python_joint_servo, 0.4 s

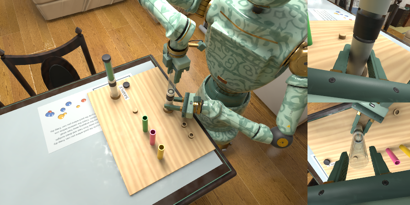R joints 133 25 -96 103 -101 109 -121, 485 -74 977, 0 1 -100, 30 95 1, 42. L joints 45 27 -69 114 -4 -25 -128, 488 -79 784, 55 -82 -13, -83 -55 -1, 33. Torso joints 172. Base. Camera 891 237 1568, -38 -39 -84, -74 68 2
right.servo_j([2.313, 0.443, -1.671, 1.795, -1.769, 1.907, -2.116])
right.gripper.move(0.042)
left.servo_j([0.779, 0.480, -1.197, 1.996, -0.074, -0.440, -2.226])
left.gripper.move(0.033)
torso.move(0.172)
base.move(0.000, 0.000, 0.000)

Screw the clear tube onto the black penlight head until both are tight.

right.servo_j([2.310, 0.442, -1.668, 1.794, -1.774, 1.911, -2.040])
right.gripper.move(0.031)
left.servo_j([0.781, 0.480, -1.199, 1.996, -0.072, -0.442, -2.226])
left.gripper.move(0.025)
